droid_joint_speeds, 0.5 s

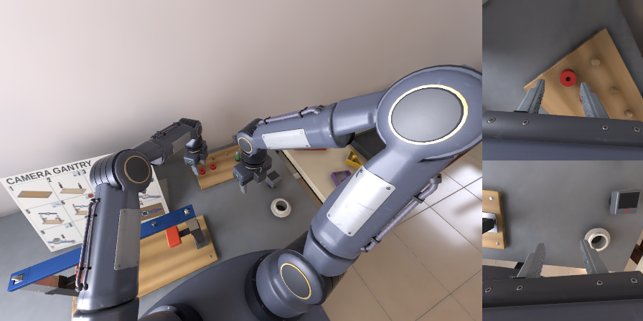R joints -12 10 -3 124 -25 52 13, 342 -202 202, 0 0 -100, 22 -98 0, 52. L joints -23 78 8 46 -28 68 87, 590 -76 65, -1 1 -100, 75 -66 -1, 52. Torso joints 501. Base. Camera 43 -32 759, 57 -25 -78, -41 -91 0

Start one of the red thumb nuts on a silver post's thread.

[0.00, 0.00, 0.00, 0.00, 0.00, 0.00, 0.00, 0.52, -0.01, 0.10, -0.01, -0.12, 0.00, 0.00, -0.03, 0.52, 0.000, 0.000, 0.000, 0.000]
